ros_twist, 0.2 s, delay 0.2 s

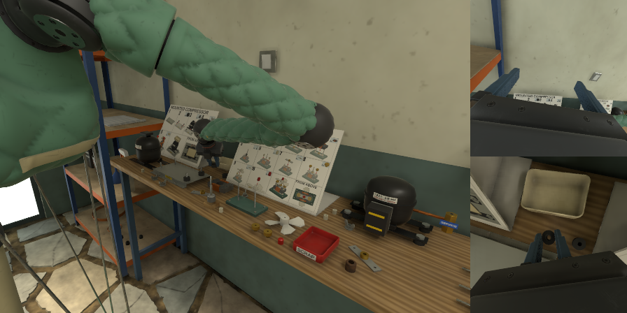R 716 -77 53, 48 12 -87, 25 -97 0, 24. L 594 372 669, 91 -41 -7, -41 -91 3, 110. Base. Camera -228 -720 459, 83 47 -31, 49 -87 0

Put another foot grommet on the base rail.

right_twist: {linear: {x: -0.014, y: -0.002, z: 0.064}, angular: {x: 0.00, y: 0.00, z: 0.00}}
right_gripper: {position: 0.019}
left_twist: {linear: {x: 0.000, y: 0.000, z: 0.000}, angular: {x: 0.00, y: 0.00, z: 0.00}}
left_gripper: {position: 0.110}
cmd_vel: {linear: {x: 0.000, y: 0.000}, angular: {z: 0.00}}
